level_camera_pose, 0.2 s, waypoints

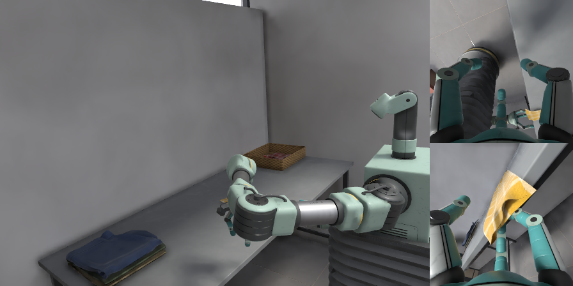R 360 719 1367, -82 -2 57, -2 100 1, 49, tips 0 -67 147, 13 7 147, -13 8 146. L 58 556 948, 0 100 0, -88 0 48, 76, tips 0 46 147, 40 -23 147, -41 -23 147. Base. Camera 1492, -2 24 97, 100 8 0
R590680592418498557498600501049t500500500i500500500m500500500 L514639487500600500412500548076t500500500i500500500m500500500 B500500500

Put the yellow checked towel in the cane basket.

R590678592418498557498600501049
